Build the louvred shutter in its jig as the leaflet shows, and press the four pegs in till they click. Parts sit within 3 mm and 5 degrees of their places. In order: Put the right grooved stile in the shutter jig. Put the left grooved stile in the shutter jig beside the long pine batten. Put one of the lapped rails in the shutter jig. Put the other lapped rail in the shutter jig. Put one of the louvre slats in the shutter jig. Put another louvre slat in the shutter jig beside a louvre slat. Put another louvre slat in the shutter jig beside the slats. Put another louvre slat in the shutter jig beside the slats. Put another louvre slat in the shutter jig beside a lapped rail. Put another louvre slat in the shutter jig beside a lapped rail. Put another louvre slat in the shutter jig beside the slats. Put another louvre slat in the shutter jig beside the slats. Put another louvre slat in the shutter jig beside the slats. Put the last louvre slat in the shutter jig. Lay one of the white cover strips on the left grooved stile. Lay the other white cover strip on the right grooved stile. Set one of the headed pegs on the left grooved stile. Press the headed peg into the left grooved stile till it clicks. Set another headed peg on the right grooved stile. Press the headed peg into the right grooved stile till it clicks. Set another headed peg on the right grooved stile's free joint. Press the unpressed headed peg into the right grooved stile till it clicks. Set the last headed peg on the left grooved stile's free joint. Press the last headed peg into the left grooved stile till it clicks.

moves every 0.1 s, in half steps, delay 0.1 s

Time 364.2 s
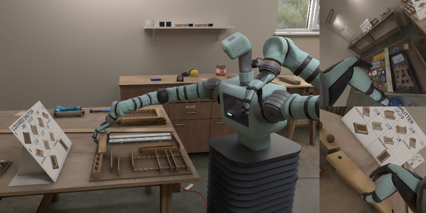C516 R422650591500600500402500482043t513511605i520567605m505567605e505598639 L574561453500600500574500567080t513510603i518411604m503410605e648558442

hold
hold
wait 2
Rt500505500i500495500m500495500
hold
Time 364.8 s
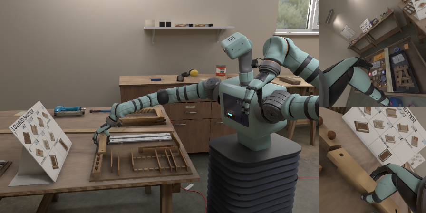C516 R422652591500600500402500482043t513511605i520567605m505567605e505598638 L574561453500600500574500567080t513510603i518411604m503410605e648558442

Rt500505500i500495500m500495500
Rt500499500i500495500m500495500
Rt500499500i500499500m500497500
Rt500507499i500497499m500497499
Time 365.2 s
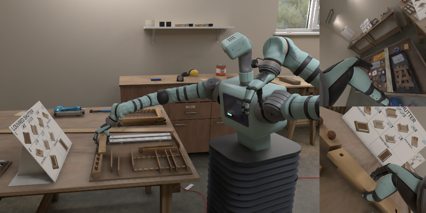C516 R422652591500600500402500482035t513514605i520562606m505562606e505598638 L574561453500600500574500567080t513510603i518411604m503410605e648558442

Rt501517497i499495499m500496498
Rt501522495i499492498m500493497
R502490501m500492497
R502476501i499490498m500490497
R502460499
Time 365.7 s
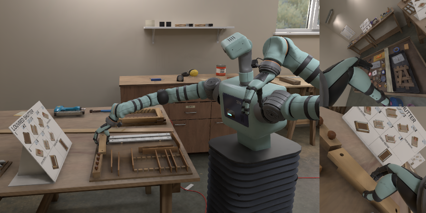C516 R422651592500600500402500482032t513517604i520561605m505561605e505598639 L574561453500600500574500567080t513510603i518411604m503410605e648558442

R504448499
R504434501
R502420501e494460502
R502424499
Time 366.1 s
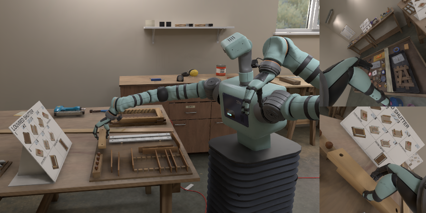C516 R422643591500600500402500482032t513517604i520561605m505561605e505594640 L574561453500600500574500567080t513510603i518411604m503410605e648558442

R501444502
R502468501
R502486501
hold
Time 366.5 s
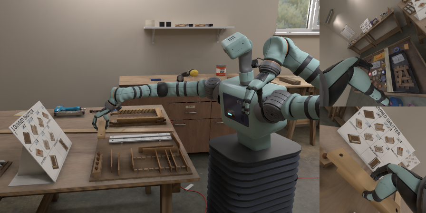C516 R422629591500600500402500482032t513516604i520561605m505561605e504588641 L574561453500600500574500567080t513510603i518411604m503410605e648558443

hold
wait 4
Rt502519495
hold
hold
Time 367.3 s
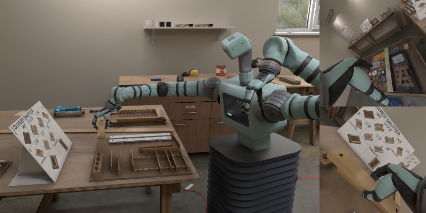C516 R422629591500600500402500482032t513517604i520561605m505561605e504587641 L574561453500600500574500567080t513510603i518411604m503410605e648558443

B500498499
B498490496
R503496503 B496479491
B495469486
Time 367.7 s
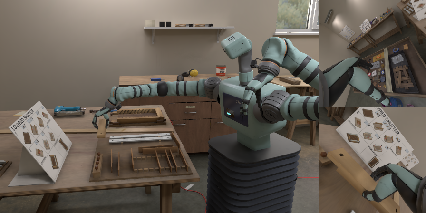C516 R422629595500600501401500483032t513517604i520561605m505561605e504587643 L572562454500600501575499566080t513510603i518411604m503410605e647558444

B493459482
B491451479
B490444476
B489440473
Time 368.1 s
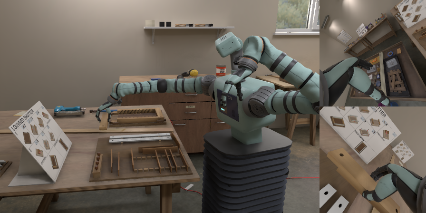C516 R419629627500600500401500489032t513517604i520561605m505561605e505588667 L561561478500600500579500561080t513510603i518411604m503410605e637558460

B488437472
B488436472
B488438472
B489440473
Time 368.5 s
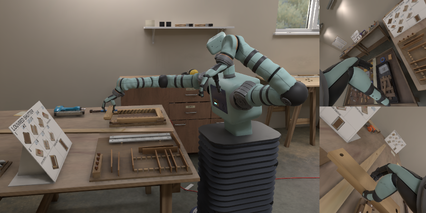C516 R420629672500600500400500497032t513517604i520561605m505561605e509587703 L548561512500600500584500555080t513510603i518411604m503410605e623558486

B490445476
B491452478
B493460482
B495469487
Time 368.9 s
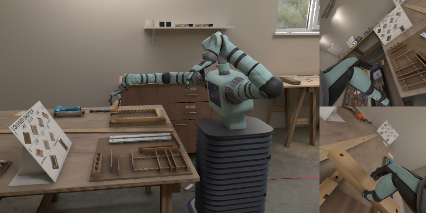C516 R423629710500600500400500505032t513517604i520561605m505561605e514587736 L540561541500600500588500548080t513510603i518411604m503410605e612558511

B496480491
B498491496
hold
hold
